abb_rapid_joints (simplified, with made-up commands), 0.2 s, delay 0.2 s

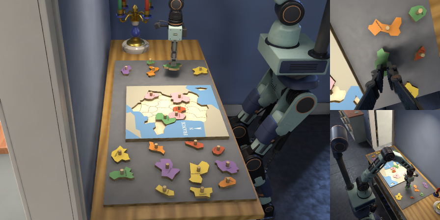R joints 9 36 1 107 -1 37 -3, 504 -71 892, 0 0 -100, -8 -100 0, 10. Torso joints 385. Base. Camera 692 1477 1650, -8 -83 -55, -100 8 3
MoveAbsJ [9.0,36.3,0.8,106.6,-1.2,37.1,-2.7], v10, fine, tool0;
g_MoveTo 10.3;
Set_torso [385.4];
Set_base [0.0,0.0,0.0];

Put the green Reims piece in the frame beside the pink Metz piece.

MoveAbsJ [-0.1,39.0,1.2,99.3,-1.4,41.6,5.1], v300, fine, tool0;
g_MoveTo 0.0;
